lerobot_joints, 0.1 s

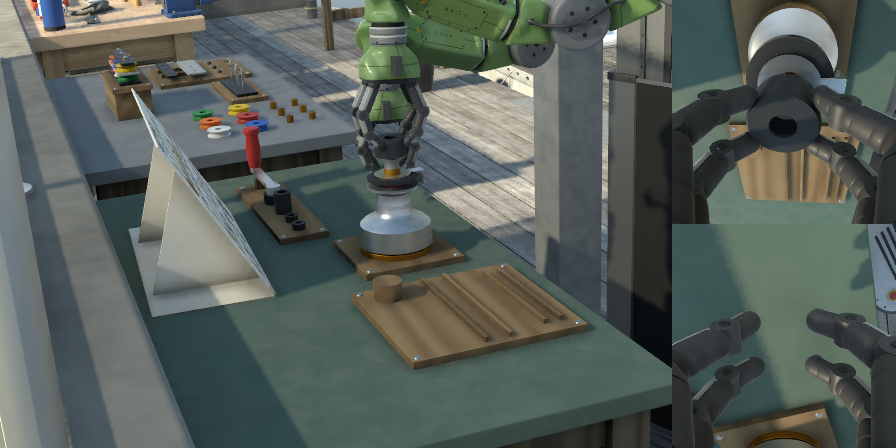R joints 11 -22 40 90 127 138 -27, 403 -261 78, 0 0 -100, -80 60 0, 30, tips 18 -23 146, 18 23 146, -18 23 146, -18 -22 146. L joints -32 24 34 54 118 142 132, 551 -71 202, 10 6 -99, -92 38 -7, 33, tips 19 24 146, 18 -25 145, -18 -24 146, -18 24 145. Torso joints 809. Base. Camera 1636 1261 686, -55 -76 -34, -79 61 -7
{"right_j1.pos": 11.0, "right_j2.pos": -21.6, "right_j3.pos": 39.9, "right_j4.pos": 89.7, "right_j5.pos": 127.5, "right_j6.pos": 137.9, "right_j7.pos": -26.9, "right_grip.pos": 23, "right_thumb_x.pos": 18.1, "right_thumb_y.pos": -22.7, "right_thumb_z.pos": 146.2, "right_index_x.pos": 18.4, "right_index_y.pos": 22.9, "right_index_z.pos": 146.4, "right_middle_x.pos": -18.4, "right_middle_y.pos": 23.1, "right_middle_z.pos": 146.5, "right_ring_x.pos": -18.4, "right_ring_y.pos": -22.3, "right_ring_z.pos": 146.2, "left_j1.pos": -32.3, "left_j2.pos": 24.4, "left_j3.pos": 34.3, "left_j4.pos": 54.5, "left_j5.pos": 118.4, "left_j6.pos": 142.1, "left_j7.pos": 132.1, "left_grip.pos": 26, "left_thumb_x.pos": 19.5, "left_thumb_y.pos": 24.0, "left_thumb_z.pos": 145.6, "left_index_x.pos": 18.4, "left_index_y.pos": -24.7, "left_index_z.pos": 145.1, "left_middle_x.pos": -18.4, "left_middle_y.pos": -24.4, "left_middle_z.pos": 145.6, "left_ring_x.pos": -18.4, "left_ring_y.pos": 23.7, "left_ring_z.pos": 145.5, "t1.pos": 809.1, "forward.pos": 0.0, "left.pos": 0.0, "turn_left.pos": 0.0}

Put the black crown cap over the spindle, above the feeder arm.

{"right_j1.pos": 11.0, "right_j2.pos": -21.5, "right_j3.pos": 39.8, "right_j4.pos": 89.6, "right_j5.pos": 127.5, "right_j6.pos": 137.8, "right_j7.pos": -26.8, "right_grip.pos": 23, "right_thumb_x.pos": 18.1, "right_thumb_y.pos": -22.8, "right_thumb_z.pos": 146.2, "right_index_x.pos": 18.4, "right_index_y.pos": 23.5, "right_index_z.pos": 146.5, "right_middle_x.pos": -18.4, "right_middle_y.pos": 23.2, "right_middle_z.pos": 146.4, "right_ring_x.pos": -18.4, "right_ring_y.pos": -22.7, "right_ring_z.pos": 146.3, "left_j1.pos": -32.8, "left_j2.pos": 23.8, "left_j3.pos": 34.3, "left_j4.pos": 55.3, "left_j5.pos": 117.8, "left_j6.pos": 141.5, "left_j7.pos": 132.7, "left_grip.pos": 14, "left_thumb_x.pos": 18.5, "left_thumb_y.pos": 12.8, "left_thumb_z.pos": 142.1, "left_index_x.pos": 18.4, "left_index_y.pos": -7.7, "left_index_z.pos": 140.3, "left_middle_x.pos": -18.4, "left_middle_y.pos": -7.3, "left_middle_z.pos": 139.8, "left_ring_x.pos": -18.4, "left_ring_y.pos": 6.5, "left_ring_z.pos": 140.4, "t1.pos": 809.1, "forward.pos": 0.0, "left.pos": 0.1, "turn_left.pos": 0.0}
